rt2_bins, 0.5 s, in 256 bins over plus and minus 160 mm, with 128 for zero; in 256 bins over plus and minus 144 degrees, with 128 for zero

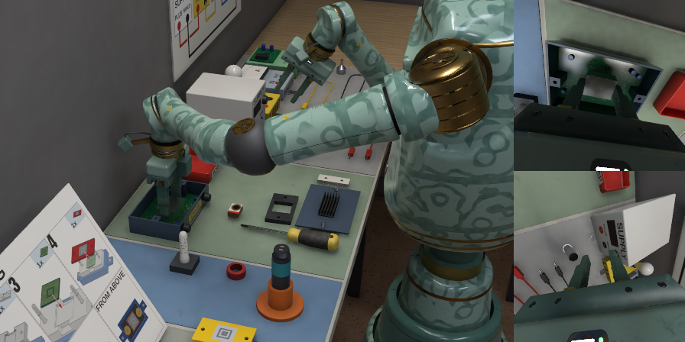R 416 -244 144, 50 0 -87, 87 -2 50, 35. L 572 105 34, 1 0 -100, -2 -100 0, 50. Base. Camera 55 1294 900, 23 -82 -52, -96 -27 1

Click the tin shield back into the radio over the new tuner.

0 128 128 128 128 128 128 174 128 128 126 128 128 128 96 128 128 128
